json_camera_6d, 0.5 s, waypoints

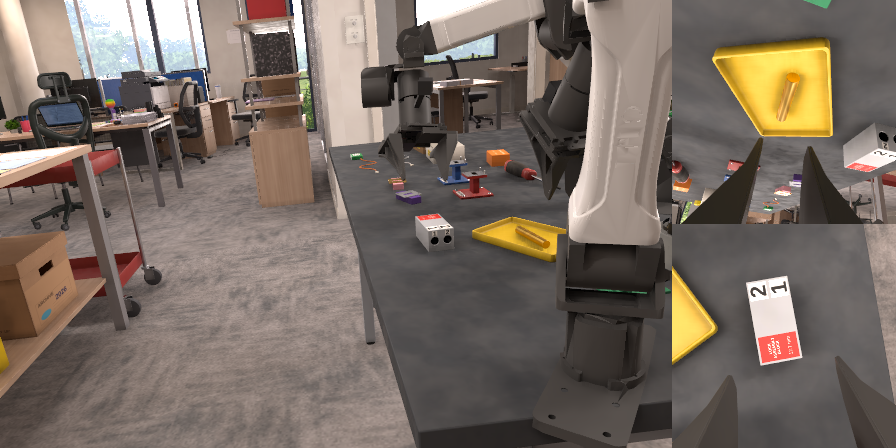R 147 -83 827, 2 99 -17, -99 0 -10, 68. L 307 -47 683, -3 63 78, -98 14 -16, 29. Camera 291, -9 -95 -31
{"right": {"position": [0.147, -0.083, 0.827], "rotation": [0.103, -0.169, -0.980, -0.995, -0.002, -0.104], "gripper": 0.068}, "left": {"position": [0.307, -0.047, 0.683], "rotation": [0.209, 0.765, -0.609, -0.977, 0.143, -0.156], "gripper": 0.029}}

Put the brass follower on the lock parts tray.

{"done": true}
